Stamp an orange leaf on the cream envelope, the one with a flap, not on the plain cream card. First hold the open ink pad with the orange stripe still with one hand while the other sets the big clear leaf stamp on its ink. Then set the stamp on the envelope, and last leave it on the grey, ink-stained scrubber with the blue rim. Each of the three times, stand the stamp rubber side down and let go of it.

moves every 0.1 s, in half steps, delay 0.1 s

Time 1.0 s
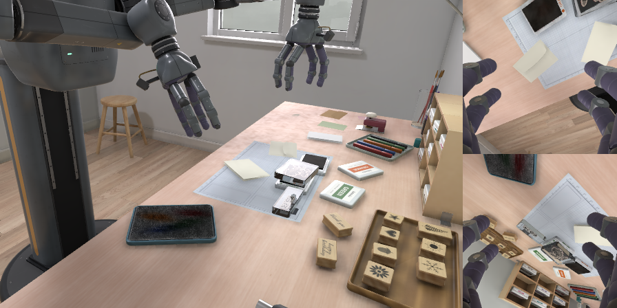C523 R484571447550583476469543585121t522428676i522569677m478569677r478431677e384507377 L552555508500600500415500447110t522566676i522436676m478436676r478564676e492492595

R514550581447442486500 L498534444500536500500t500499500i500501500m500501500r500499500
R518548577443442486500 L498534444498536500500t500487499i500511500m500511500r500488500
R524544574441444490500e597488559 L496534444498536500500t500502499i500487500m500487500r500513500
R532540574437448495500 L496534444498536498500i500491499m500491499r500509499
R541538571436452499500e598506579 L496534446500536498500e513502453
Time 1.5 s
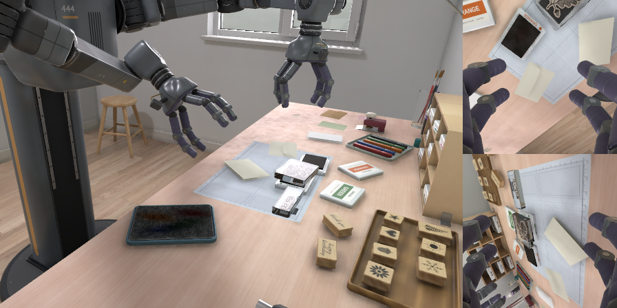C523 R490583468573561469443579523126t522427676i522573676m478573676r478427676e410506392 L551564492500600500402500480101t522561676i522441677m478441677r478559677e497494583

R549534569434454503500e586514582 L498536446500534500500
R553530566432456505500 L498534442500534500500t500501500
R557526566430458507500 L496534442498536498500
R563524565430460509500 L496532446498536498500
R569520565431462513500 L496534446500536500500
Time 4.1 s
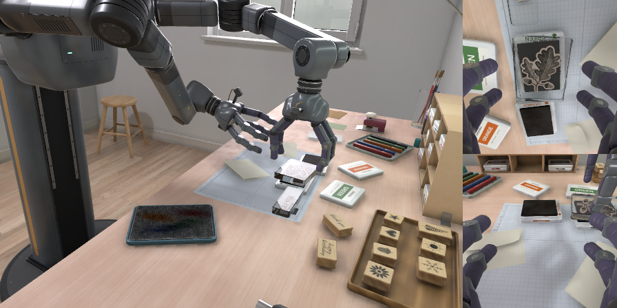C523 R530594504587536467465500407127t522427676i522573676m478573676r478427676e441509443 L548596462500600500415500552107t522563676i522436676m478436676r478564676e501508554

L498532502
L500522502
L500512500
hold
hold
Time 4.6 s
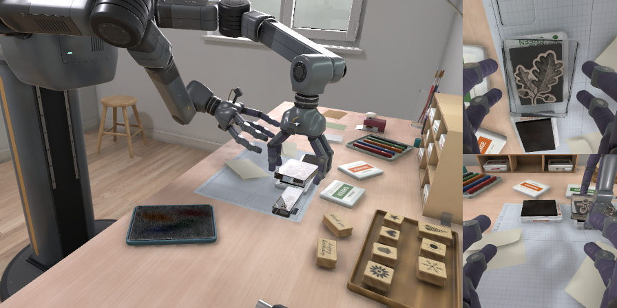C523 R530594504587536467465500407127t522427676i522573676m478573676r478427676e441509443 L548603462500600500415500553107t522563676i522436676m478436676r478564676e501511553

hold
Lt500491499i500509500m500509500r500491500
Lt500487499i500513500m500513500r500487500
Lt500489500i500513500m500513500r500487500
Lt500494500i500512500m500512500r500488500
Lt500503500i500505500m500505500r500495500
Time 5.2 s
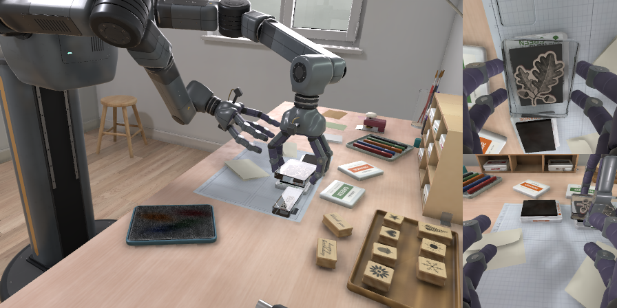C523 R530594504587536467465500407127t522427676i522573676m478573676r478427676e441509443 L548603462500600500415500553085t522552676i522448676m478448676r478552676e501511553

Lt500502500i500508500m500509500r500491500
Lt500489499i500525496m500525496r500474496
Lt500476497i500541490m500541490r500457490
L498490500t500474496i500544488m500544488r500453488
L498470500t500474496i500542489
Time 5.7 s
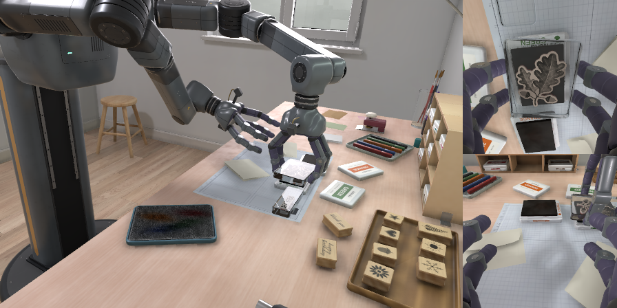C523 R530594504587536467465500407127t522427676i522573676m478573676r478427676e441509443 L548602462500600500415500553080t522552676i522453675m478452675r478552676e501511554

R506500498e499508492 L506450504500496500500m500542489
R516504493e497526486 L515434511500494500500r500452488
R529508486e497540482 L536442525500492500500
R541512481e495546480 L562466546500488500500e501486512
R553516478e493554482 L571488567500486500500e502494522
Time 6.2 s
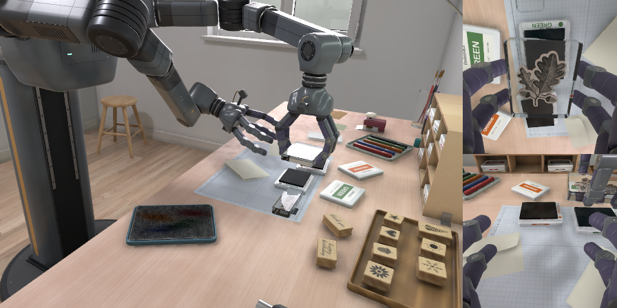C523 R536596501587536466464500407127t522427676i522573676m478573676r478427676e440517439 L556589468500600500412500547080t522552676i522453675m478452675r478552676e501506557

R562520473e493556490 L562494584500486500500
R566522473502500500500e496542502 L543498589500486500500
R562522473 L522496583500488500500
R553518478500500498500 L508496560502492500500
R541516483e495534508 L504498526
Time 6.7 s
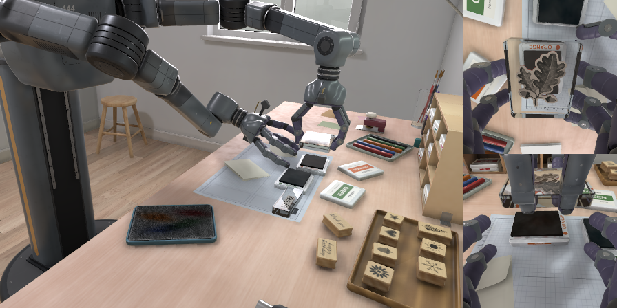C523 R553602494587536465463500407127t522427676i522573676m478573676r478427676e439527440 L566589489500600500407500537080t522552676i522453675m478452675r478552676e500505570

R531514488e490536499
R523510488 L498498498500500500500
R516504493 L498498500
hold
hold
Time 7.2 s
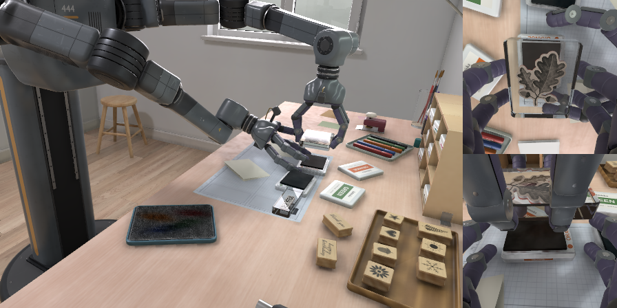C523 R559604491587535466463500407127t522427676i522573676m478573676r478427676e438532441 L566589490500600500407500536080t522552676i522453675m478452675r478552676e500505571

hold
hold
hold
hold
R498498502
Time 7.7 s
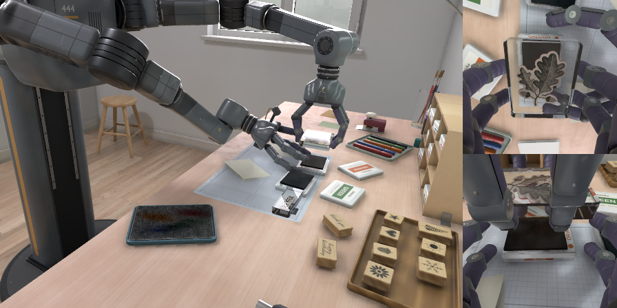C523 R559604491587535466463500407127t522427676i522573676m478573676r478427676e438532441 L566589490500600500407500536080t522552676i522453675m478452675r478552676e500505571

R498498502
hold
hold
Rt500500502i500501502m500484502r500516502
Rm500483502r500517502
Rt500499502i500502502m500484502r500516502
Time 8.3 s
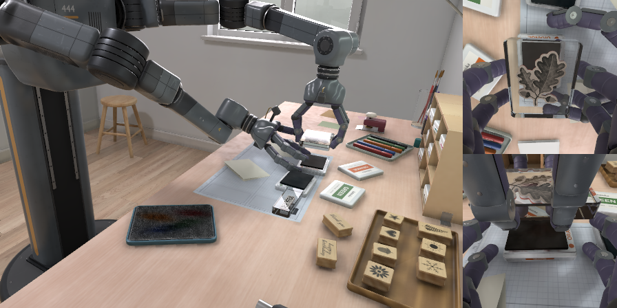C523 R559604492587535466463500407128t522427678i522574677m478562677r478438677e439532441 L566589490500600500407500536080t522552676i522453675m478452675r478552676e500505571

Rt500496500i500505500m500490500r500512500
Rt500494500i500506500m500487500r500514500
Rt500494499i500507499r500514500
Rt500494499i500506499
Rt500494499i500506499m500487500
Rt500495499i500506499
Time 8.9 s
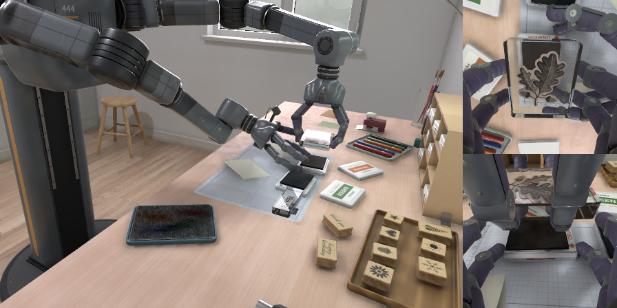C523 R559604492587535466463500407145t522419677i522583677m478560677r478440677e439532441 L566589490500600500407500536080t522552676i522453675m478452675r478552676e500505571

Rt500495499i500504499
hold
hold
L500514500
L502530500
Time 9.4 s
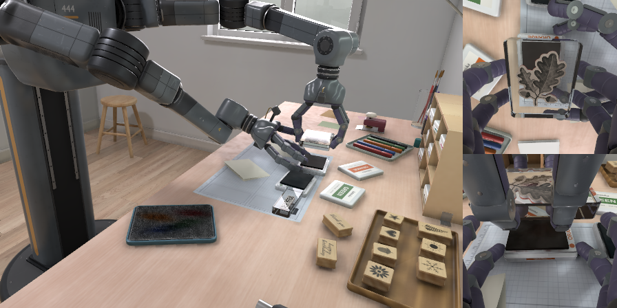C523 R559604492587535466463500407152t522413676i522588676m478560677r478440677e439532441 L566589490500600500407500536080t522552676i522453675m478452675r478552676e500506571

L502540498
L502540498
L500534498
L500524500500498500500
L498518500
